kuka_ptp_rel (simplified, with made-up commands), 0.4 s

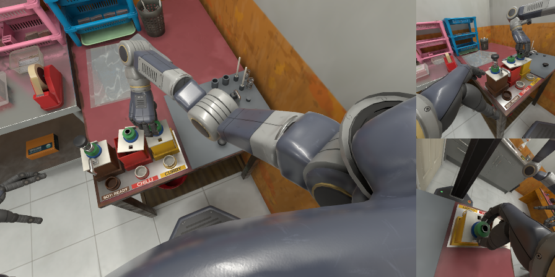R joints -20 59 -8 25 33 -111 -133, 478 24 155, 0 1 -100, -94 33 0, 38, tips 15 19 125, 24 72 126, 6 72 126, -10 40 66, -21 39 60. L joints 97 23 -45 81 79 -102 -50, 350 374 191, 4 -61 -79, -92 28 -26, 96, tips 15 12 123, 21 -106 124, 4 -106 125, -13 -107 122, -28 -104 102. Torso joints 698. Base. Head -22 64. Camera 91 -20 763, 40 -16 -90, -37 -93 0

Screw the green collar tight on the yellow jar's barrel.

R: PTP_REL {A1 1.43, A2 -4.50, A3 3.49, A4 7.84, A5 0.98, A6 1.20, A7 10.18}
R: GRIP(21.4)
R: SET_thumb({thumb_x 0.5, thumb_y 6.3, thumb_z -1.8})
R: SET_index({index_x -0.8, index_y -1.7, index_z -0.9})
R: SET_middle({middle_x 0.0, middle_y -1.4, middle_z -1.6})
R: SET_ring({ring_x 0.0, ring_y 0.1, ring_z -1.9})
R: SET_little({little_x 0.7, little_y -0.1, little_z -1.6})
